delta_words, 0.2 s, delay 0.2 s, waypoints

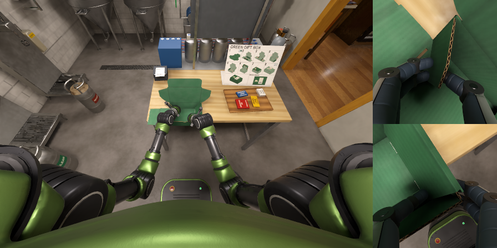R 81 743 442, 25 89 37, 88 -5 -47, 36, tips 0 -19 144, 12 34 147, -12 33 147. L -91 758 544, -12 81 57, 76 -29 58, 0, tips 0 3 143, 12 -10 144, -12 -14 143. Base. Camera 782, 0 87 50, 100 0 0

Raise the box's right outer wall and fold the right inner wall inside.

R right 4 up 9 away 1 tipnear 3 ccw 1 tipleft 3 open 43t500468500i500516500m500517500 L left 1 down 9 tipaway 0t500481488i500506497m500516496 B500500500
